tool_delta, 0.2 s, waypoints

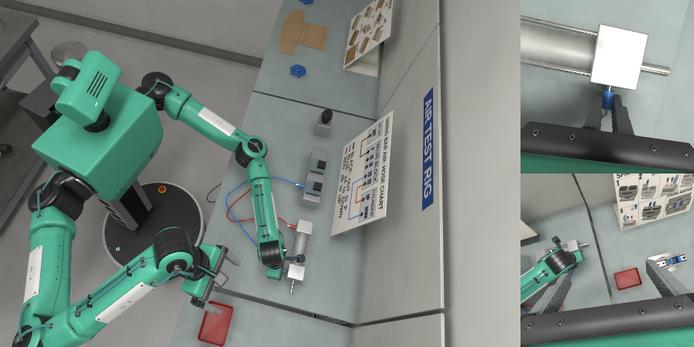R -21 855 134, 50 85 -18, -35 0 -94, 110. L 169 1276 260, 26 96 -6, -22 0 -97, 14. Base. Camera 2177, 7 89 46, 100 -7 0

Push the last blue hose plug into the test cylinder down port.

R500500500500500500500 L510500503500501500486 B500500500
